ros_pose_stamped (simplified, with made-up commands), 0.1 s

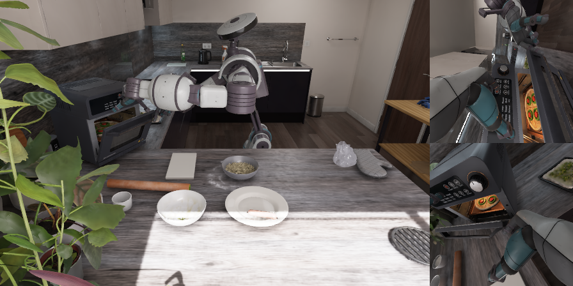R 468 320 221, 10 81 -58, 79 -42 -44, 70, tips 22 -5 153, 22 117 156, 9 54 93. L 628 462 341, 79 -23 -57, 8 96 -28, 72, tips 22 5 154, 21 -121 155, 9 -55 93. Base. Camera 52 1705 737, 8 -90 -43, -100 -8 0
right_pose: {position: {x: 0.4683, y: 0.3197, z: 0.2213}, orientation: {x: -0.807, y: -0.375, z: -0.244, w: 0.386}}
right_gripper: {position: 0.0702}
right_thumb: {thumb_x: 0.0216, thumb_y: -0.0050, thumb_z: 0.1533}
right_index: {index_x: 0.0222, index_y: 0.1170, index_z: 0.1556}
right_middle: {middle_x: 0.0087, middle_y: 0.0540, middle_z: 0.0927}
left_pose: {position: {x: 0.6282, y: 0.4618, z: 0.3411}, orientation: {x: -0.024, y: 0.885, z: -0.144, w: 0.441}}
left_gripper: {position: 0.0723}
left_thumb: {thumb_x: 0.0216, thumb_y: 0.0048, thumb_z: 0.1536}
left_index: {index_x: 0.0214, index_y: -0.1213, index_z: 0.1547}
left_middle: {middle_x: 0.0085, middle_y: -0.0545, middle_z: 0.0928}
base: {forward: 0.0000, left: 0.0000, turn_left: 0.000}

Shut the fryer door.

right_pose: {position: {x: 0.5043, y: 0.3073, z: 0.2441}, orientation: {x: -0.797, y: -0.400, z: -0.261, w: 0.369}}
right_gripper: {position: 0.0675}
right_thumb: {thumb_x: 0.0216, thumb_y: -0.0051, thumb_z: 0.1533}
right_index: {index_x: 0.0277, index_y: 0.1109, index_z: 0.1578}
right_middle: {middle_x: 0.0087, middle_y: 0.0540, middle_z: 0.0928}
left_pose: {position: {x: 0.6287, y: 0.4636, z: 0.3401}, orientation: {x: -0.025, y: 0.886, z: -0.145, w: 0.441}}
left_gripper: {position: 0.0725}
left_thumb: {thumb_x: 0.0217, thumb_y: 0.0048, thumb_z: 0.1536}
left_index: {index_x: 0.0216, index_y: -0.1217, index_z: 0.1550}
left_middle: {middle_x: 0.0086, middle_y: -0.0545, middle_z: 0.0929}
base: {forward: 0.0000, left: 0.0002, turn_left: 0.001}
